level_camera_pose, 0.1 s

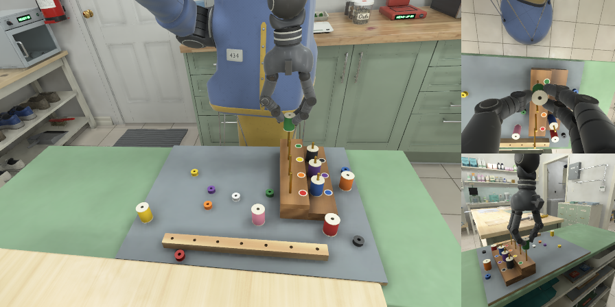R 118 348 600, 4 100 -4, 99 -5 -15, 16, tips 0 -20 176, 15 19 178, -15 18 178. Camera 509, -5 61 79, 100 9 0
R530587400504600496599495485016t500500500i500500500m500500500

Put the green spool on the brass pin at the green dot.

R530587400504600496599495485001t500517493i500488496m500488496
